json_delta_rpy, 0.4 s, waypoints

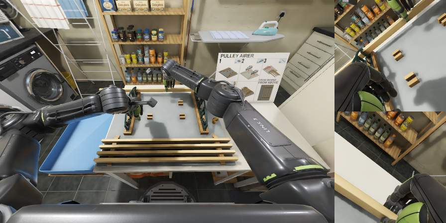R 690 3 75, -4 -1 -100, 100 1 -4, 9, tips 15 35 124, 21 59 125, 4 59 126, -13 58 121, -28 56 110. L 426 132 126, -2 -1 -100, -100 -1 2, 18, tips 15 -30 125, 21 -63 125, 4 -63 125, -13 -64 121, -27 -66 109. Base. Head 0 50. Camera 101 0 545, 64 0 -77, 0 -100 0

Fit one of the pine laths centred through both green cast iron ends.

{"right": {"position": {"x": 0.0, "y": -0.2, "z": 0.2}, "rotation": {"roll": 0.0, "pitch": 0.0, "yaw": -0.1}, "grip": 0.00, "thumb": {"thumb_x": 1.1, "thumb_y": 13.7, "thumb_z": -4.0}, "index": {"index_x": -0.2, "index_y": -4.3, "index_z": -1.3}, "middle": {"middle_x": 0.4, "middle_y": -4.0, "middle_z": -1.6}, "ring": {"ring_x": 0.6, "ring_y": -3.9, "ring_z": -0.2}, "little": {"little_x": 0.0, "little_y": 0.7, "little_z": 0.0}}, "left": {"position": {"x": -19.3, "y": 10.4, "z": -17.7}, "rotation": {"roll": 0.4, "pitch": 0.7, "yaw": 0.2}, "thumb": {"thumb_x": -0.1, "thumb_y": -0.1, "thumb_z": 0.0}, "index": {"index_x": 0.0, "index_y": -0.2, "index_z": -0.2}, "middle": {"middle_x": 0.0, "middle_y": 0.4, "middle_z": 0.0}, "ring": {"ring_x": 0.0, "ring_y": 0.1, "ring_z": -0.1}, "little": {"little_x": 0.1, "little_y": -0.1, "little_z": -0.1}}, "base": {"forward": 0.2, "left": 0.7, "turn_left": 0.0}}
